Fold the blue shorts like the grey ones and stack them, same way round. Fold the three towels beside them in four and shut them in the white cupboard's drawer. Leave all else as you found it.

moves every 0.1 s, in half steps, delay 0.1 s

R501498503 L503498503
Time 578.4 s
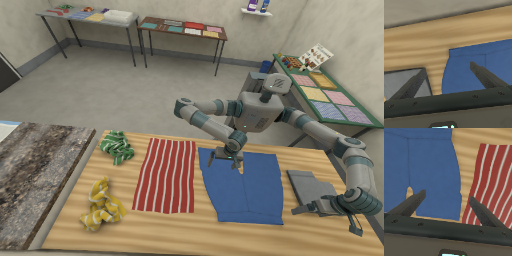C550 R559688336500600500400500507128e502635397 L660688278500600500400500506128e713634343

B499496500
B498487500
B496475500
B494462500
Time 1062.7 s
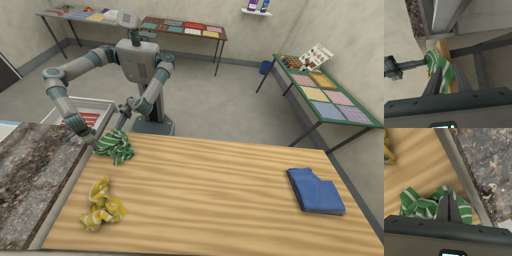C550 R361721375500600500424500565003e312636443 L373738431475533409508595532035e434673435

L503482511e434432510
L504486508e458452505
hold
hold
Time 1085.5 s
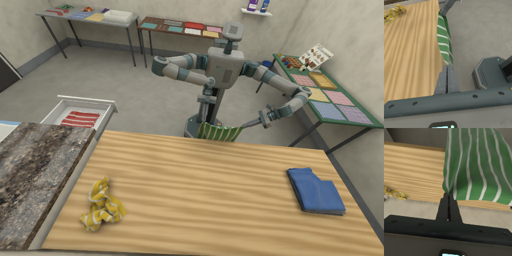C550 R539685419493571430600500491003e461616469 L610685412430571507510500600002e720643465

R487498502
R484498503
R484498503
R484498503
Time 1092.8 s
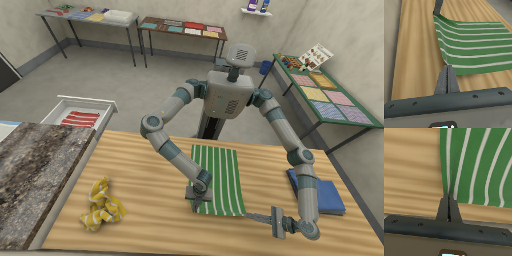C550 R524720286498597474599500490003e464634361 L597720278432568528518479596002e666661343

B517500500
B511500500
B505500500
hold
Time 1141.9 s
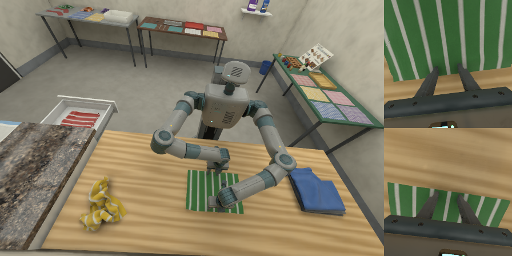C550 R558737344500600500600500495055e477646348 L555737291500600500600500495056e631657329

hold
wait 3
L501508503
L501508503499500502503
hold
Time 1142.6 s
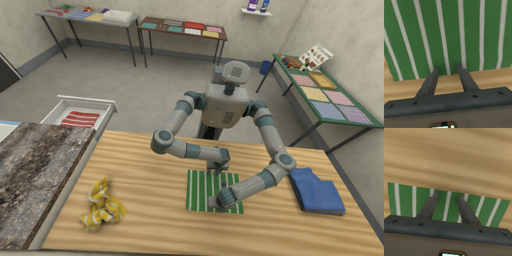C550 R558737344500600500600500495055e477646348 L556737291500600500600500496053e631657329

hold
L502506501500500500497
hold
L501508503
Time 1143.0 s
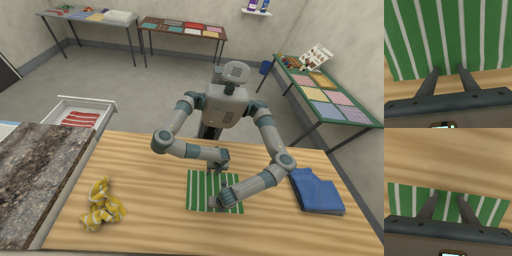C550 R558737344500600500600500495055e477646348 L556737291500600500600500496053e631657329

hold
R501508503
hold
L501508503500500500503
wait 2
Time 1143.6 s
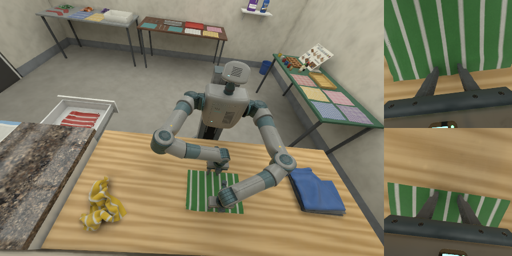C550 R558737344500600500600500495055e477646348 L555737291500600500600500496056e631657329

L502508501499500502497
hold
hold
hold
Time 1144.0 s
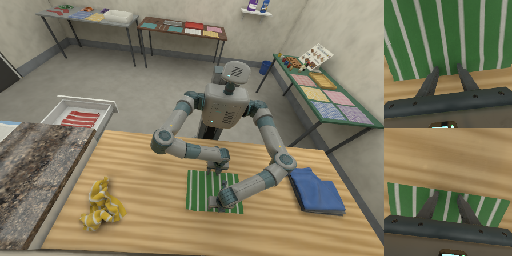C550 R558737344500600500600500495054e477646348 L556737291499600500600501496053e631657329

R501506503500500500492 L501508503500500500495
hold
L499506502
hold
R499508502502500501496 L501506503500502500494
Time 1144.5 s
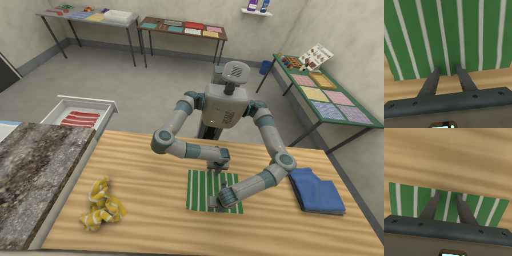C550 R558737344500600500600500495047e477646348 L556737291500600500600500496048e631657329

hold
R499506502502500501493 L501508503500502500494
hold
R499506504500500500494 L499506502499500502494
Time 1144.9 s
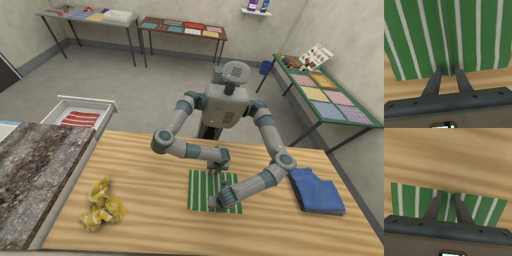C550 R558737344500600500600500495037e477646348 L556736291500600500600500495037e631657329

R499508504
R499508502500500500494 L501508503500500500495
hold
R499506502502500501495 L502506501500500500494
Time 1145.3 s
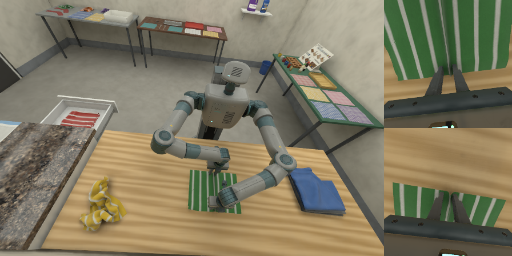C550 R558737344500600500600500495026e477646348 L556736291499600500600501495026e631657329

hold
R499506504502500501493 L502508501500500500494
R499508504
R499508504500500500495 L502508501500500500493
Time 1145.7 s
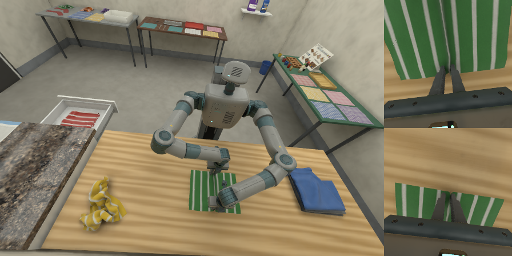C550 R558737344500600500600500495015e477646348 L555736291499600500600501495016e631657329

L502506501
R499506504502500501496 L502506501500500500497
hold
hold
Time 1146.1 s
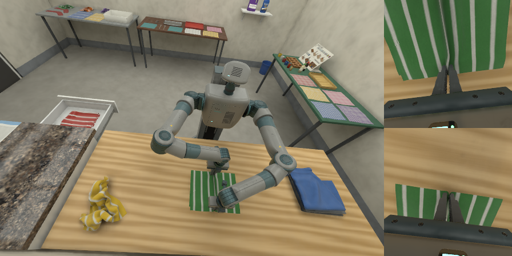C550 R558737344500600500600500495008e477646348 L556736291499600500600501495007e631657329

R499508504
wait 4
R499492502 L500494500
R499476502 L501480503498498499500
R499456502 L499460502
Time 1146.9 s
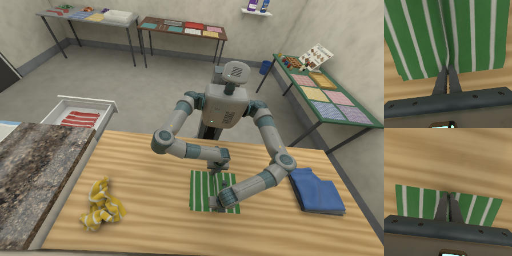C550 R558737344499600500600501495006e477646348 L556736291499600501600501495007e631657329

R499438504500500500495 L501442503
R501426504 L501430503
R499424502 L501426503
R501424503 L501426503e494458504
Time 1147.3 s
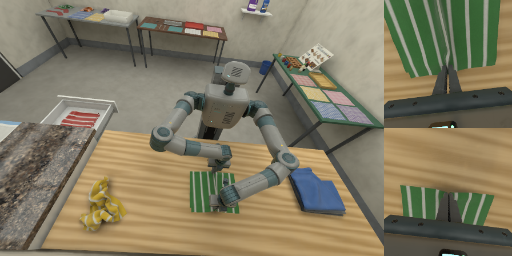C550 R558728344499600500600501495002e476641349 L556728291499600500600501496007e632653329

R500426500 L501426503
R499430502 L501428503
R501436503 L501434503
R501450503 L501446503
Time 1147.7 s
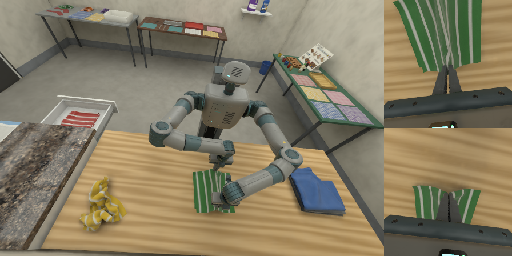C550 R558716344500600500600500495002e475634351 L556717291500600500600500496007e632646330

R501462503e498476508 L501460503
R501476503 L501474503
hold
hold
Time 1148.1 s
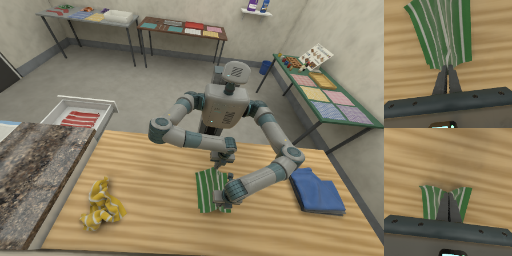C550 R558710344500600501600501495002e475629353 L556710291500600500600500496007e632642331

hold
hold
R500482500 L499482502
R501462503 L499462502
R501436503499500497500 L499434502
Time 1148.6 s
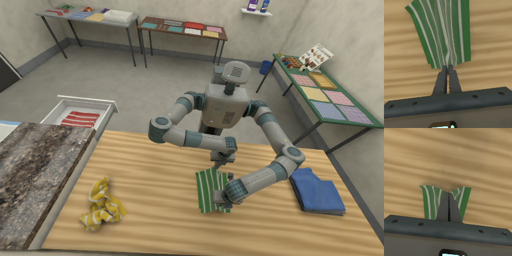C550 R558709344499600501600501495002e475628353 L556709291500600500600500496007e632642331

R501420503 L501418503499502497500
R501414503 L501414503e483452513
R501422503500496500500 L501420503501500498500
R497434503500488500500 L507434504500490500500
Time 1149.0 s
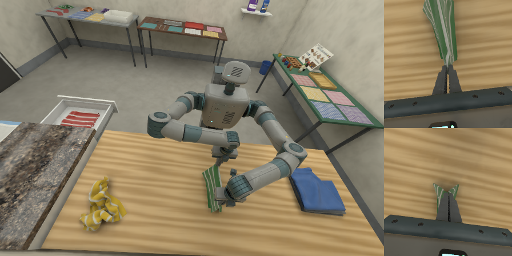C550 R558699344501600500600499495002e474623356 L556699291500600500600500495007e630636332

R491446503500478500500 L515444507500478500500
R482456503500470500500 L525454508500468500500
R475462505500464500500 L534460513500464500500
R471466505500464500500 L541466516500464500500
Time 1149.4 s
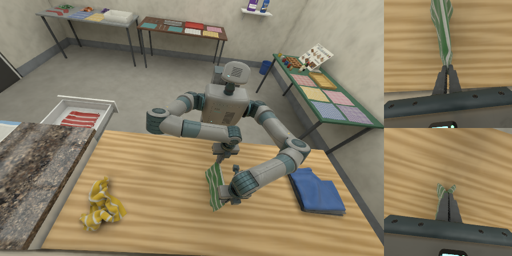C550 R557690344501600500600499505002e473619358 L557690291500600500600500504007e631631334

R468472507499464502500 L547472517500464500500
R468476507499464502500 L547478517500464500500
R469482505499462502500e471506512 L546480519500464500500
R470486503500462500500 L542484520500464500500e539482509
